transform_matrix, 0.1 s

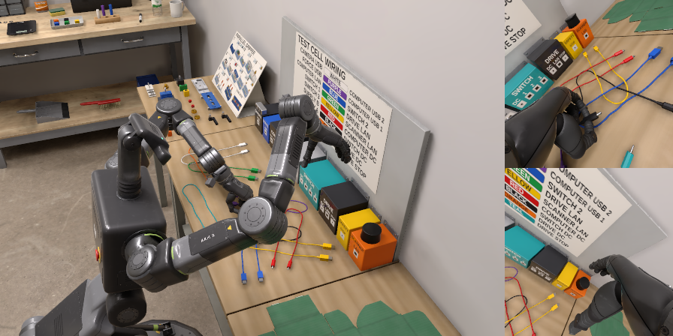R 593 -119 374, 0 0 -100, 100 0 0, 96, tips 15 -12 123, 21 106 124, 4 106 125, -13 107 122, -28 104 102. L 410 86 48, -7 -12 -99, -86 50 0, 0, tips 18 -37 105, 18 -57 107, 6 -45 62, -10 -43 56, -22 -42 51. Base. Camera -4 -1108 1183, 29 75 -59, 93 -36 0
right matrix: 0.002 1.000 -0.002 0.593 1.000 -0.002 -0.001 -0.119 -0.001 -0.002 -1.000 0.374; gripper: 0.096; thumb: 0.015 -0.012 0.123; index: 0.021 0.106 0.124; middle: 0.004 0.106 0.125; ring: -0.013 0.107 0.122; little: -0.028 0.104 0.102
left matrix: -0.499 -0.863 -0.074 0.410 -0.854 0.504 -0.124 0.086 0.144 0.001 -0.990 0.048; gripper: 0.000; thumb: 0.018 -0.037 0.105; index: 0.018 -0.057 0.107; middle: 0.006 -0.045 0.062; ring: -0.010 -0.043 0.056; little: -0.022 -0.042 0.051
base: 0.000 0.000 0.000

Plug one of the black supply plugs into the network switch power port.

right matrix: 0.001 1.000 -0.002 0.593 1.000 -0.001 -0.001 -0.119 -0.001 -0.002 -1.000 0.374
left matrix: -0.334 -0.941 -0.053 0.426 -0.931 0.338 -0.141 0.094 0.150 0.003 -0.989 0.049; thumb: 0.021 -0.056 0.094; index: 0.023 -0.038 0.092; middle: 0.006 -0.045 0.063
